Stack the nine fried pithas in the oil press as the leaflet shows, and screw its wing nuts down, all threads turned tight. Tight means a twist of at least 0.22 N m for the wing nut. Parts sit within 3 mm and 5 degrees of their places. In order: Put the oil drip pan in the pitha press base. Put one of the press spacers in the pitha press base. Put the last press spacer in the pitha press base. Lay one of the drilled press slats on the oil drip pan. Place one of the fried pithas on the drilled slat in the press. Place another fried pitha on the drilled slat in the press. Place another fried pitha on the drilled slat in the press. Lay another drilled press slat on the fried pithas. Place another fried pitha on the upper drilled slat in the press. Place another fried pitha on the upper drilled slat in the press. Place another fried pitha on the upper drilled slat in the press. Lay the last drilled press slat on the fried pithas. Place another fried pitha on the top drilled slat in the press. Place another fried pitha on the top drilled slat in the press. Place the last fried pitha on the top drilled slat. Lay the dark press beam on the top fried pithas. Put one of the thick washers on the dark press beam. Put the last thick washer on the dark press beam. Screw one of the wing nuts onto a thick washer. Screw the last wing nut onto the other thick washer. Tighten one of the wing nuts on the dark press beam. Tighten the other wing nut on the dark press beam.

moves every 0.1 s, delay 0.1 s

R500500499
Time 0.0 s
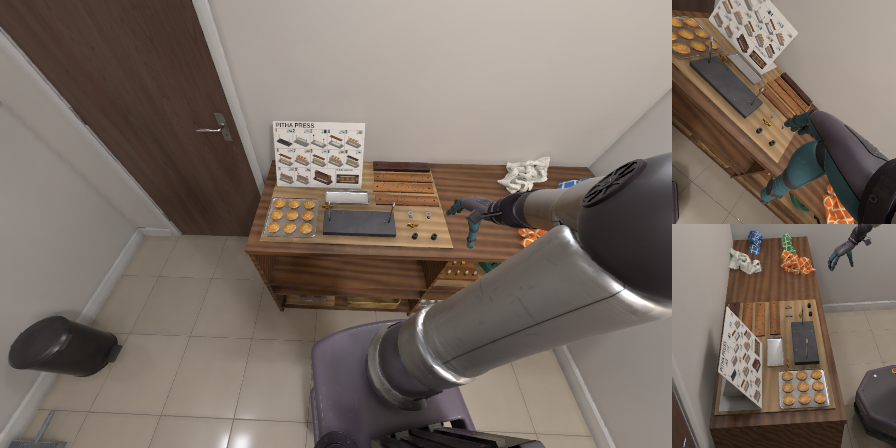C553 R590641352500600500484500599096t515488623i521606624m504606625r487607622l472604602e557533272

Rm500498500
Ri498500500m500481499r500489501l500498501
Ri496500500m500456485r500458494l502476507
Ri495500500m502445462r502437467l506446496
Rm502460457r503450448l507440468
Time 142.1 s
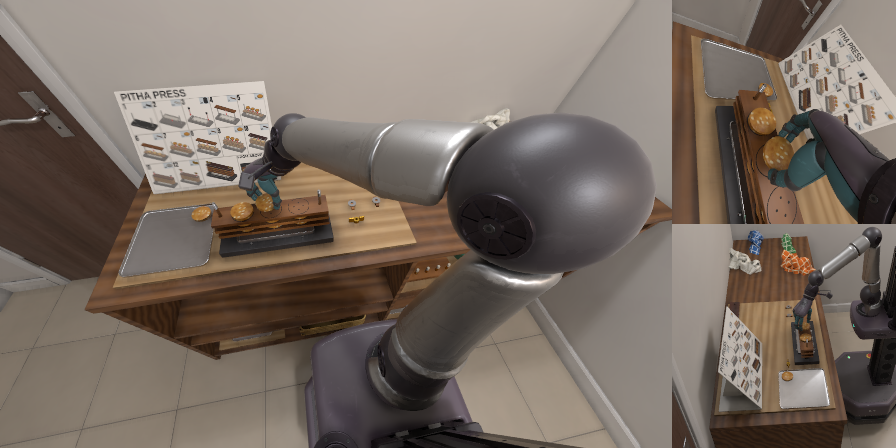C553 R457613353500600500416500555050t515513625i523579625m506579625r490541561l479540555e532530275

hold
hold
R501505500
R501510500
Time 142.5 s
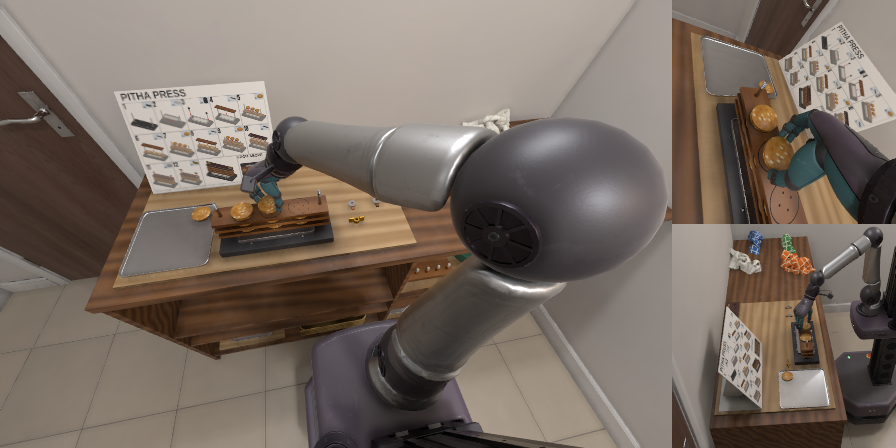C553 R458614353500600500417500555050t515513625i523579625m506579625r490541561l479540555e532530274

R502511500
R501508500
hold
R501501499t500503500i501499500m500499500
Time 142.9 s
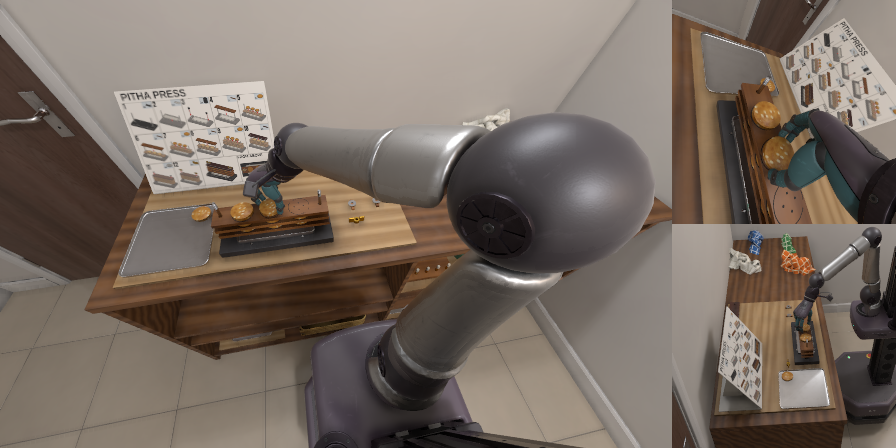C553 R458617353500600500417500556050t515513625i523579625m506579625r490541561l479540555e532530276

R501500499t500501500i500499500
Rt500499500i500501500m500501500
R501500499t500497500i499504500m500503500
Rt500495500i500506500m500505500
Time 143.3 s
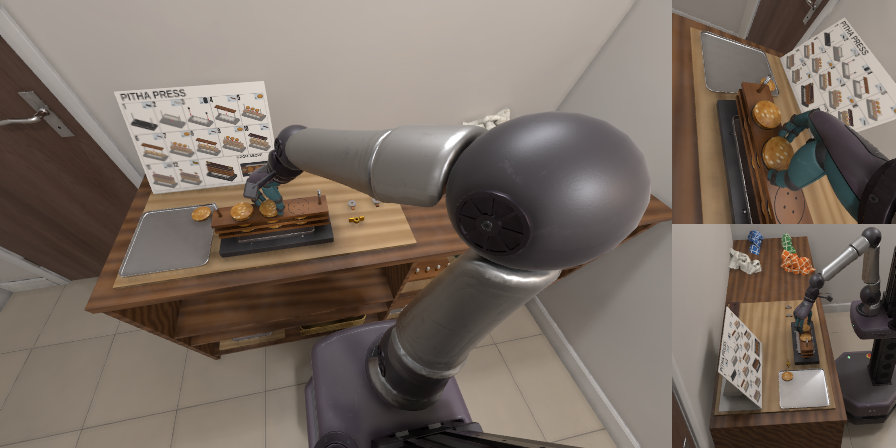C553 R458618353500600500417500555052t515512625i524580625m506580625r490541561l479540555e532530276

hold
Rm500503500r500500502l500500502
Rt500499500m500502500r500499503l500499503
R501498500l500499504
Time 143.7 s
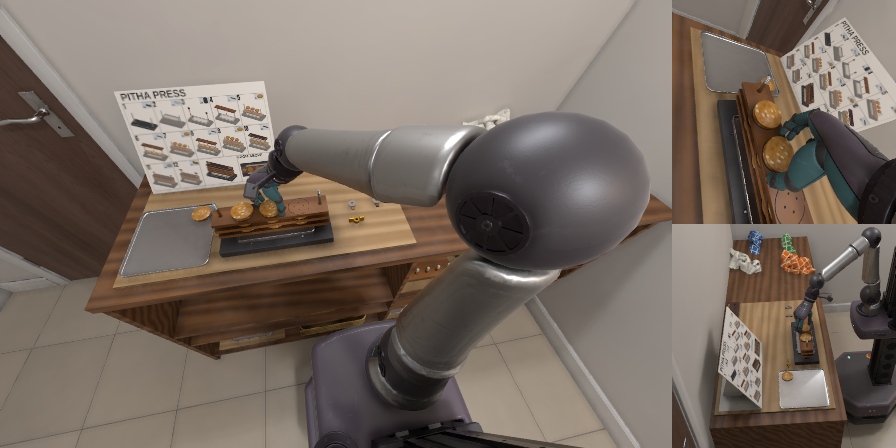C553 R458618353500600500417500555061t515508625i524585625m506584625r490541562l479540555e532530276

R500488503r500500502
R497477509500499501500r500500502
R486473521
R475478533500498500500
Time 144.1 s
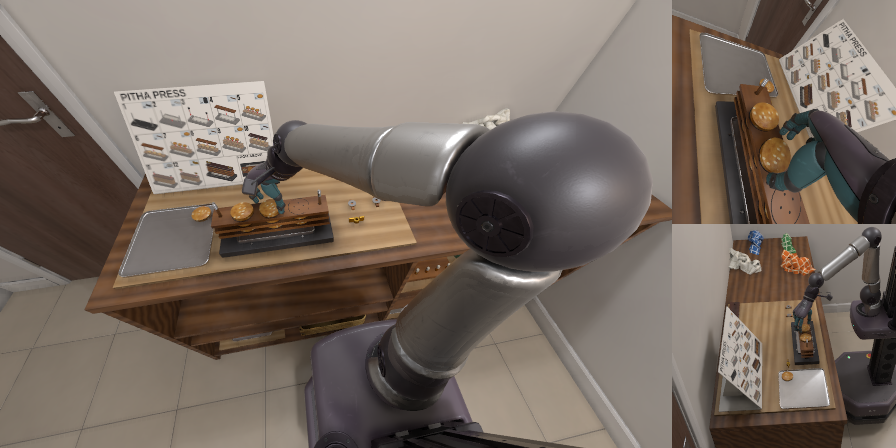C553 R457613355500600500416500555062t515508625i524585625m506585625r491540565l478539559e532530277

R460491536500497500500
R451503533500496500500
R444515522500496500500
R442523513500497500500
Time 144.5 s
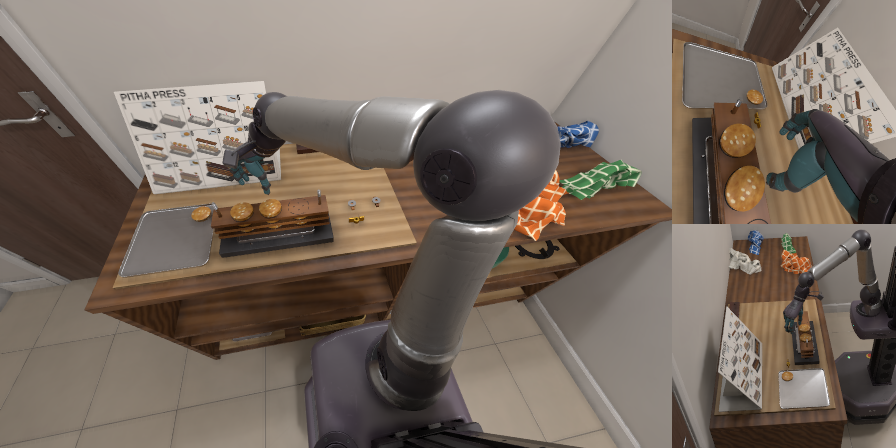C553 R446610365500600500415500552062t515508625i524585625m506585625r491540566l478539559e528533291

R442529505501497501500
R443532500501497501500
R445534497501496501500
R446534496
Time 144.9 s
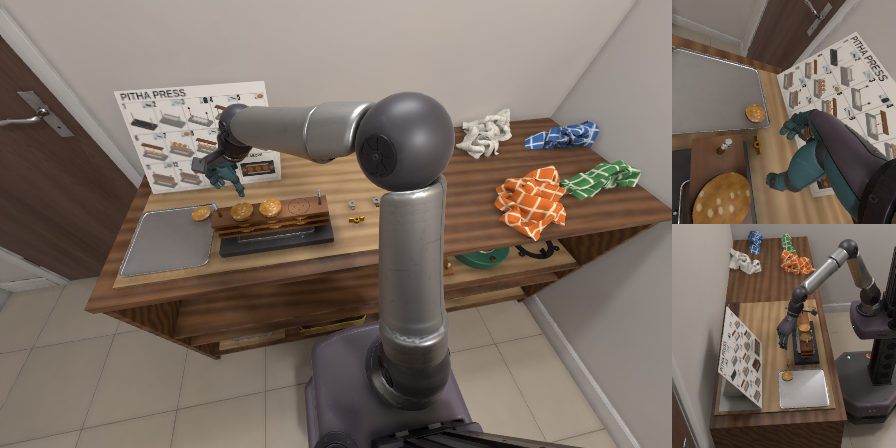C553 R426619369500600500413501549062t515508625i524585625m506585625r491540566l478539559e516540305

R447535496500497501500
R448533497501497501500
R456528499
R465521501501498500500
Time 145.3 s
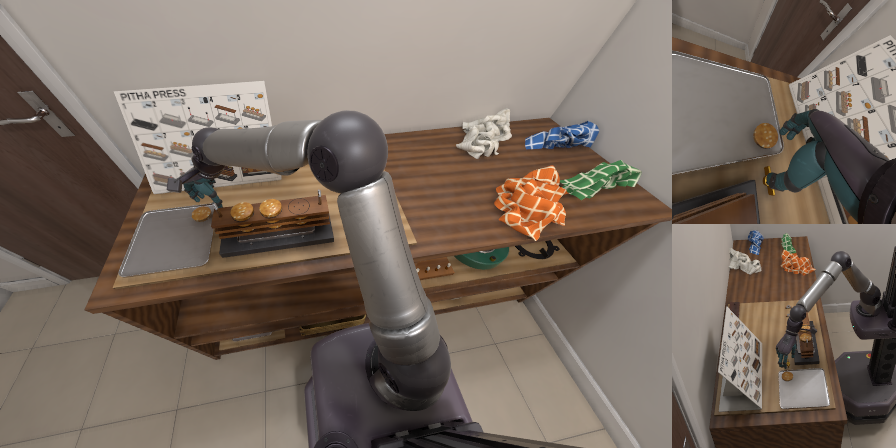C553 R405633368500600500411500545062t515508625i524585625m506585625r491540566l478539559e499552314

R480511501
hold
R499500500
hold
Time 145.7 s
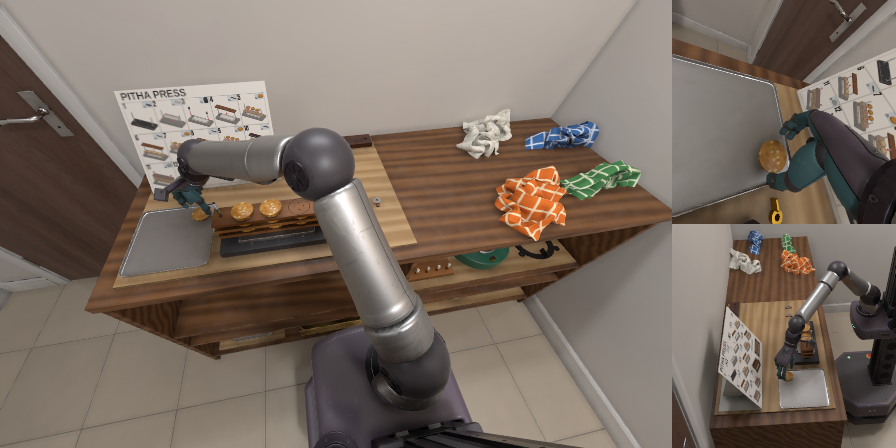C553 R398637368501600500410500544062t515508625i524585625m506585625r491540566l478539559e495556315

hold
R501508499
R501515499
R501517499
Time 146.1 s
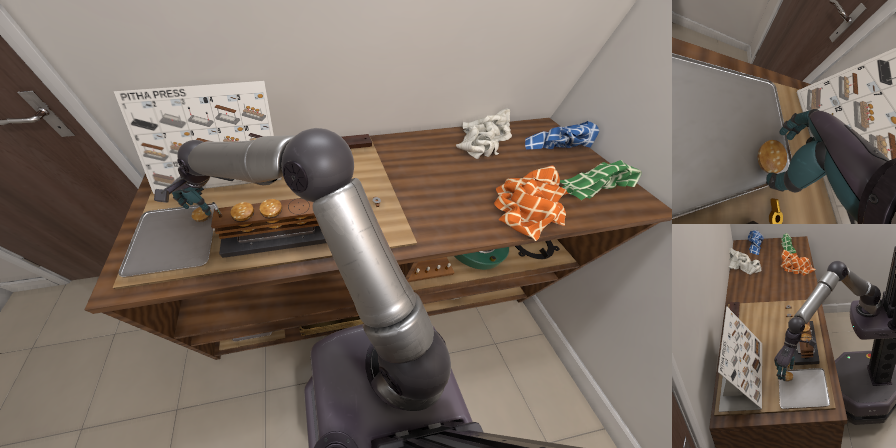C553 R397639369500600500410500544062t515508625i524585625m506585625r491540566l478539559e495556315

R501510500
hold
R501500500t500505500i500494500m500494500
R501500499t500511500i500489500m500489500
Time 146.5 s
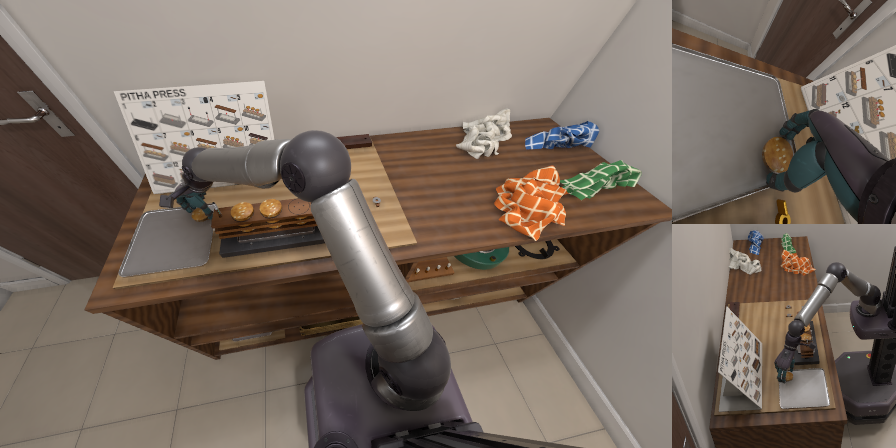C553 R397642369500600500410500544062t515508625i524585625m506585625r491540566l478539559e494557316

Ri500495500m500495500
R501500499t500498500m500498500
Rt501502499i500499500m500498499r500500499
Ri500498500r499500497l501500498
Rt501505500i500497500
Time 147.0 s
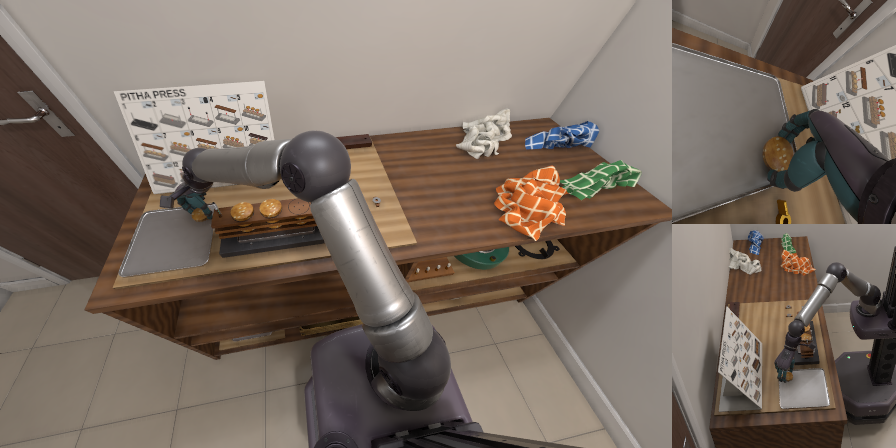C553 R397643369500600500410500544052t515512624i524579625m506579625r490540565l478539559e494557316

Rt500505500m500497500r500500497l501500497
R501497499r500501498l500501498
R503487499r500501498
R507475498l500501499
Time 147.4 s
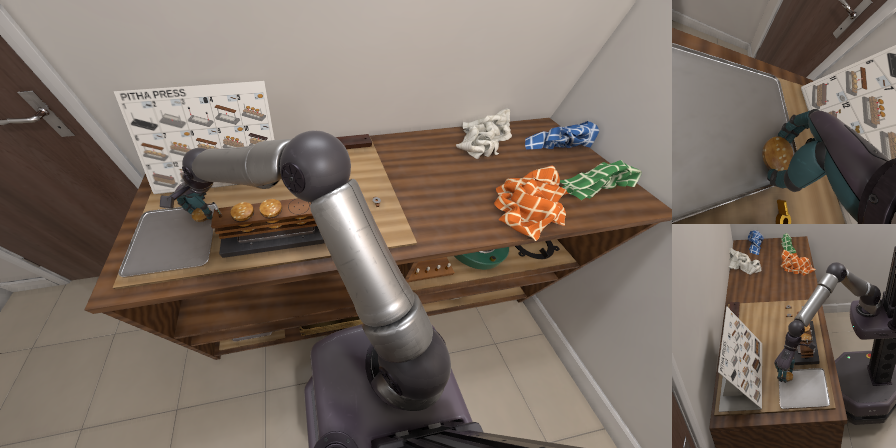C553 R397643369500600500410500544050t515513624i524578626m506578625r490541562l479540556e494557316

R516460497
R525452496
R533449495500501500500
R539451493
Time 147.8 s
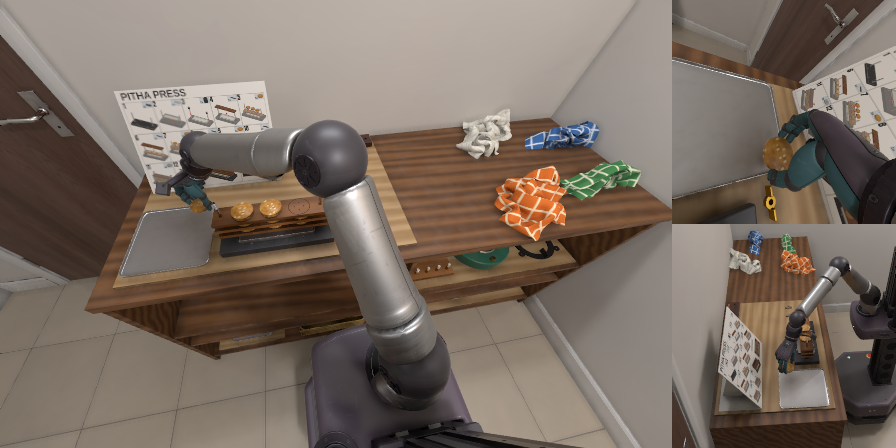C553 R403630368500600501410500544050t515513624i524578626m506578625r490541561l479540555e499552313

R545455492500501500500
R549459491500501500500
R554465490499501500500
R557470490499502500500
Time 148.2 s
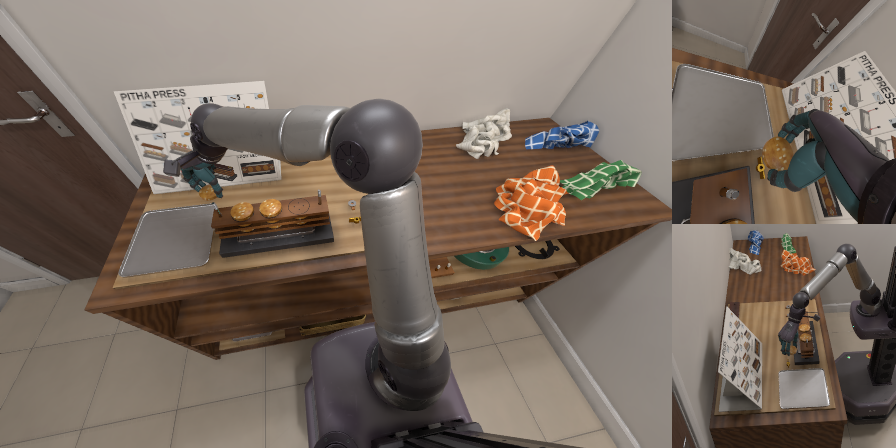C553 R420613365500600501411499546050t515513624i524578626m506578625r490541561l479540555e515540303

R560477490
R561482490500502500500
R562488490
R563493489500502499500
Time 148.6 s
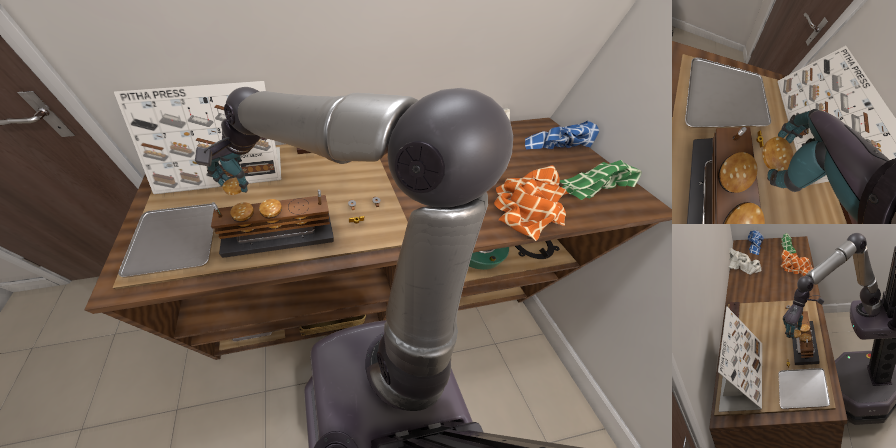C553 R438607362499600500412499547050t515513624i524578626m506578625r490541561l479540555e525534294

R563499489
R563504489500502499500
R562509490500502500500
R558514490500502500500
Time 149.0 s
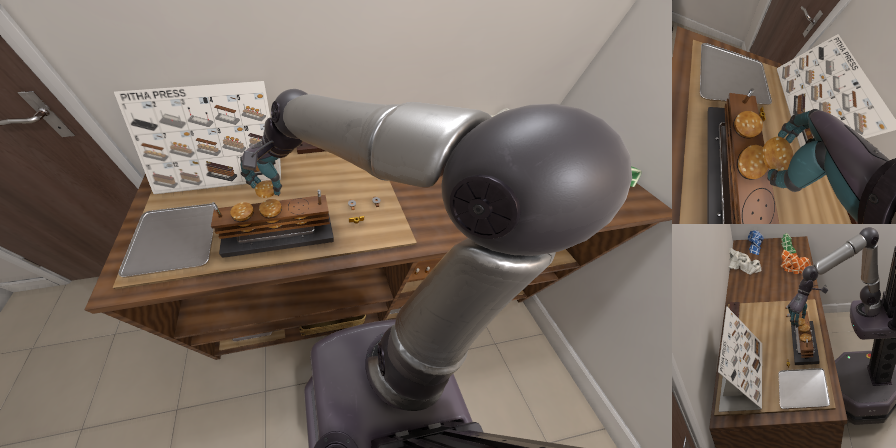C553 R459607358500600501413500549050t515513624i524578626m506578625r490541561l479540555e532530279

R547517492499502500500
R534518494499502500500
R519513497
R509507498
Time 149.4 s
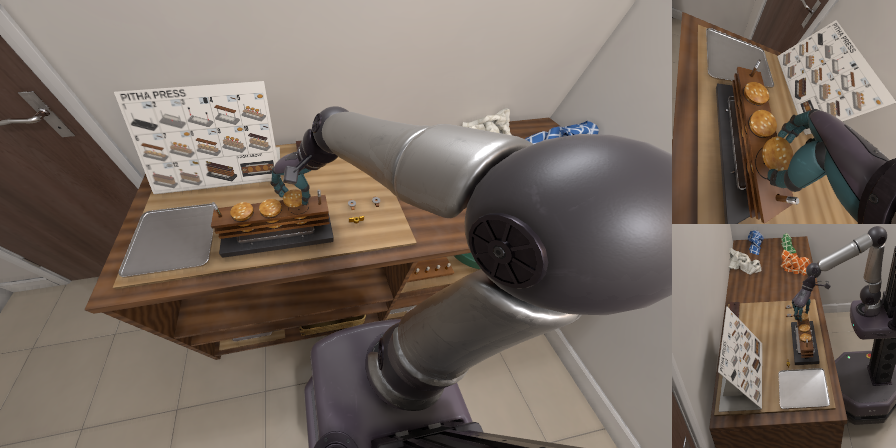C553 R475613356500600500414500551050t515513624i524578626m506578625r490541561l479540555e533529269

hold
R501500499500500499500
hold
hold
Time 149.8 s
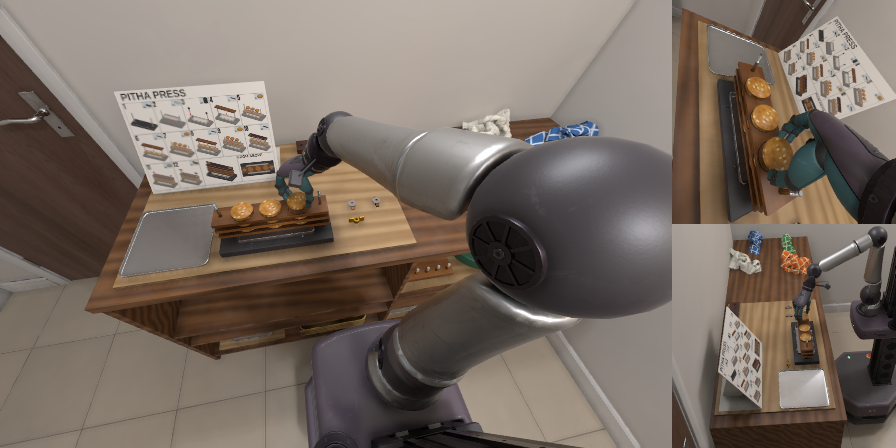C553 R476614356500600500414500552050t515513624i524578626m506578625r490541561l479540555e533529269

hold
R501505500
R501510500
R501511500
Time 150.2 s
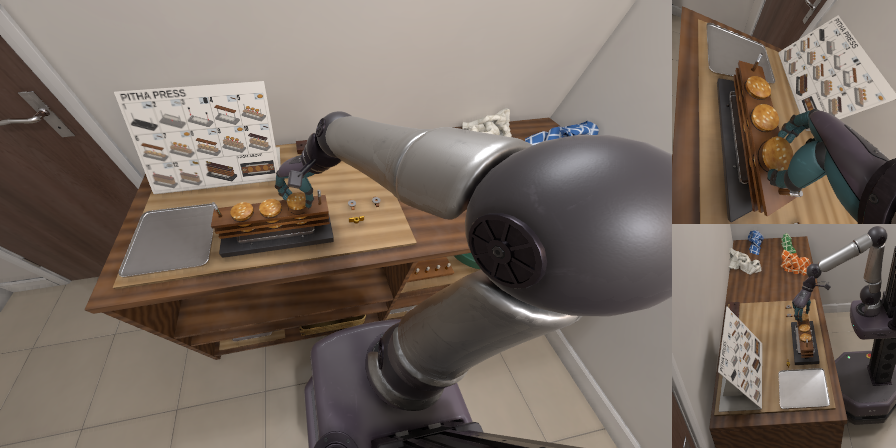C553 R476615356501600500414500551050t515513624i524578626m506578625r490541561l479540555e533529269

R501507500
R501503500
Rt499503500m500498500
Rt500501500i500499500m500499500
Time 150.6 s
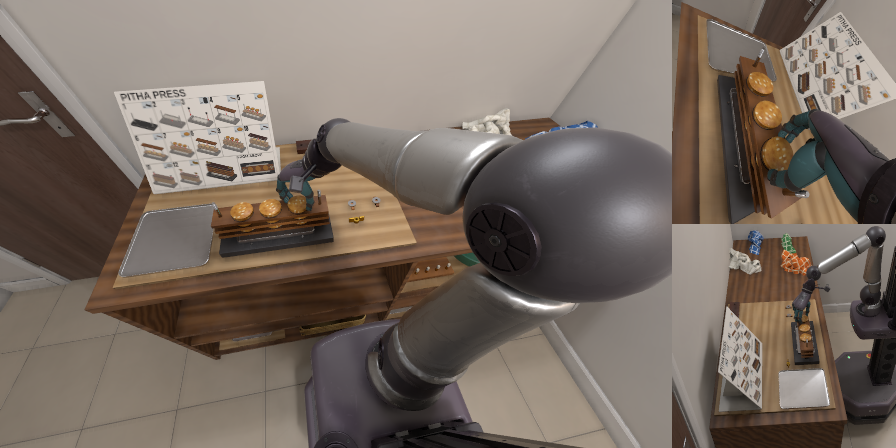C553 R476617356501600500414501552050t515513624i524578626m506578625r490541561l479540555e533529271

R501500499t500499500i500501500m500501500
Rt500497500i500504500m500503500
Rt500495500i500506500m500506500
Rt500495500i500506500m500506500r500500502l500500502
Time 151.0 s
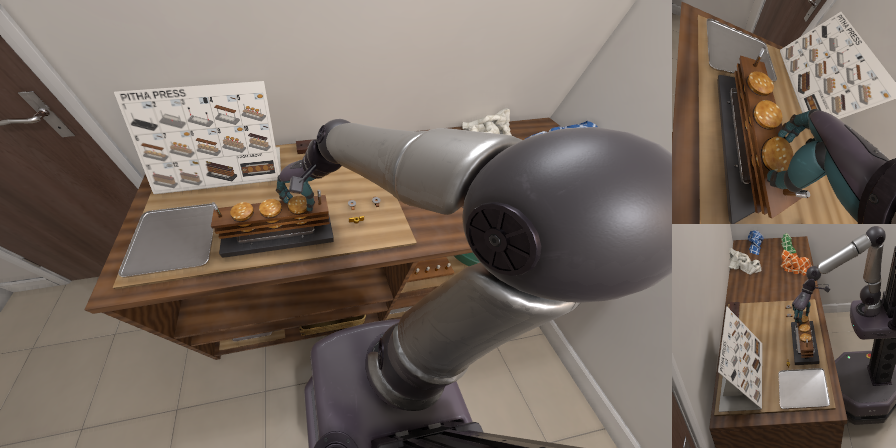C553 R476618356501600500414501552055t515510625i524580626m506580626r490541561l479540555e533529271

Rt500498500l500499503
Rr500500502
R501498500t500501500r500500502l501499502
R499488504500501501500r500500502
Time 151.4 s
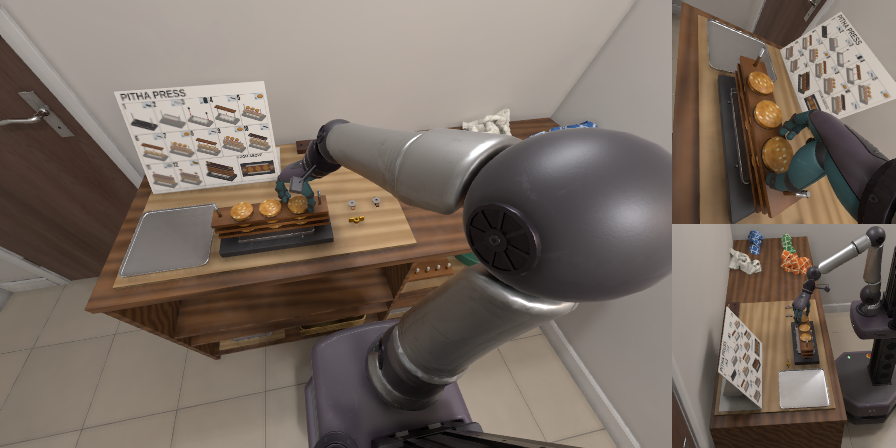C553 R476618356501600500414501551063t515507625i524585626m506585626r490541563l478539558e533529271

R496478510500502501500t500498500i500503500m500503500r500500502l500500501
R492474527501505500500l500500501
R489477544500509500500r500499501
R491485558500512500500
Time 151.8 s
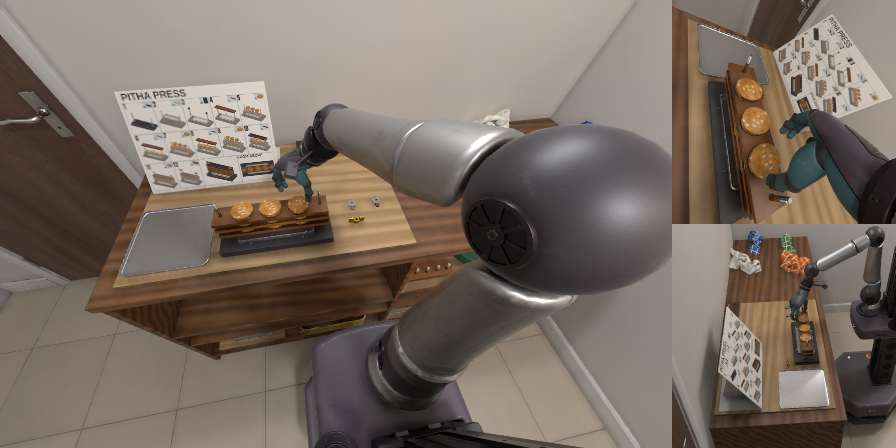C553 R474611362500600500416500554066t515506625i524588626m507588626r490541565l479539559e533529272

R495491565500514500500
R503498567501516500500
R508502567501516500500
R514507566501517501500
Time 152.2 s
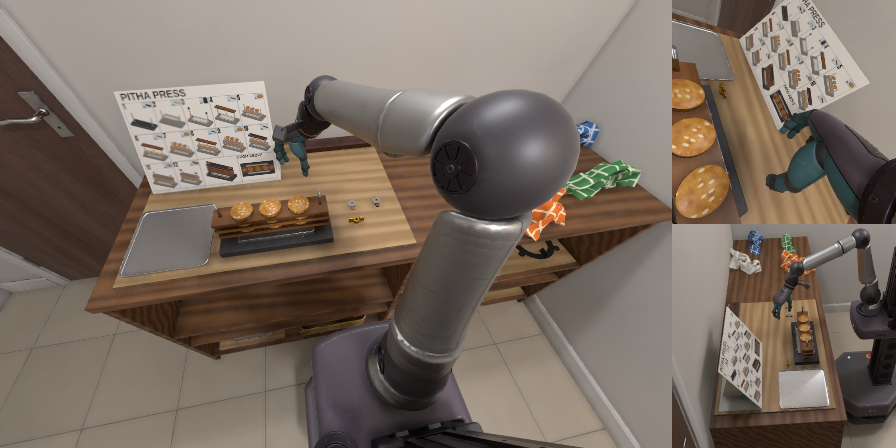C553 R472608384501600500427501568067t515506625i524588626m507588626r490540566l479539560e533532289

R518511564501517501500
R521515562501517500500
R523517561501517500500
R525519560501516500500
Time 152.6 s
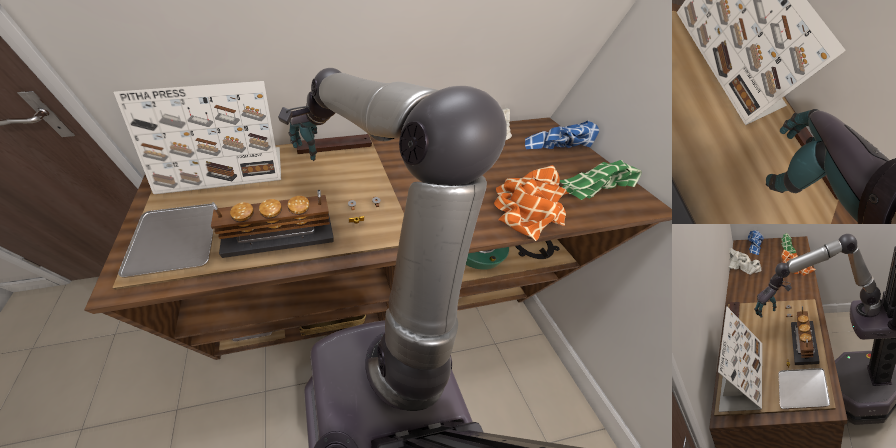C553 R478612406500600500442500581067t515506625i524588626m507588626r490540566l479539560e530538304

R526521559501516500500
R526523558500516500500
R526524558500516500500
R526526557501515500500
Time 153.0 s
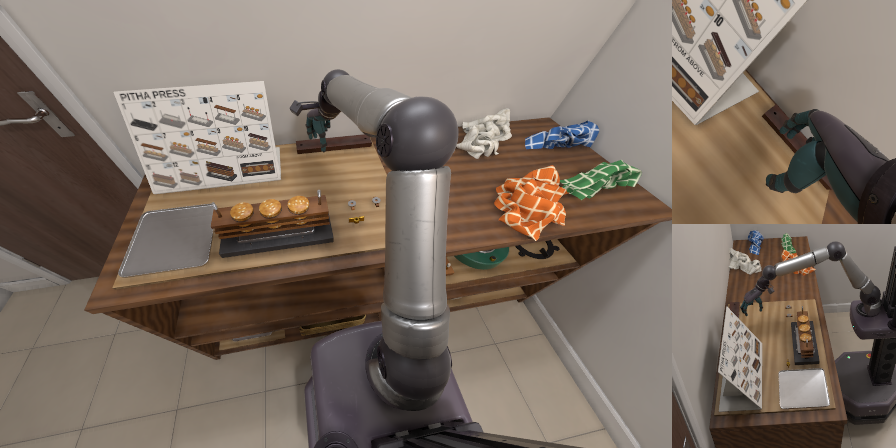C553 R487620427500600499458501591067t515506625i524588626m507588626r490540566l479539560e527547318

R526527556501515500500
R524528555501514500500
R522528553501513500500
R517525546501511500500
